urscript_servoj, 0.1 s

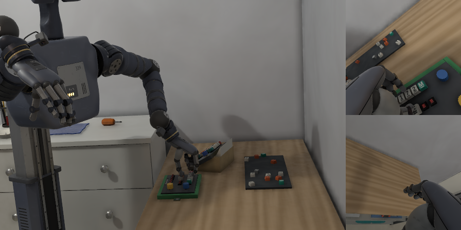R joints 36 100 -14 117 -88 72 -155, 434 -430 441, 0 0 -100, 100 0 0, 96, tips 15 -12 123, 21 106 124, 4 106 125, -13 107 122, -28 104 102. L joints -32 75 -22 131 1 -58 98, 304 347 50, -3 -8 -100, -91 -41 6, 16, tips 16 -25 124, 15 -69 126, 6 -44 74, -10 -40 66, -21 -39 59. Torso joints 792. Base. Camera 1297 -1281 675, -53 83 -21, 85 52 -7
servoj([0.6316, 1.7467, -0.2494, 2.0405, -1.5290, 1.2578, -2.6991]) # right
rq_move(0) # right
set_thumb([0.015, -0.012, 0.123]) # right
set_index([0.021, 0.106, 0.124]) # right
set_middle([0.004, 0.106, 0.125]) # right
set_ring([-0.013, 0.107, 0.122]) # right
set_little([-0.028, 0.104, 0.102]) # right
servoj([-0.5598, 1.3050, -0.3793, 2.2880, 0.0112, -1.0091, 1.7021]) # left
rq_move(213) # left
set_thumb([0.016, -0.025, 0.124]) # left
set_index([0.015, -0.069, 0.126]) # left
set_middle([0.006, -0.044, 0.074]) # left
set_ring([-0.010, -0.040, 0.066]) # left
set_little([-0.021, -0.039, 0.059]) # left
set_torso([0.792])
set_base([0.000, 0.000, 0.0000])

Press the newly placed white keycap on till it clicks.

servoj([0.6395, 1.7541, -0.2582, 2.0390, -1.5212, 1.2531, -2.7039]) # right
servoj([-0.5806, 1.3506, -0.3401, 2.3110, 0.0174, -1.0368, 1.7371]) # left
rq_move(222) # left
set_thumb([0.015, -0.027, 0.125]) # left
set_index([0.015, -0.064, 0.126]) # left
set_ring([-0.010, -0.040, 0.065]) # left
set_base([0.000, 0.000, 0.0001])
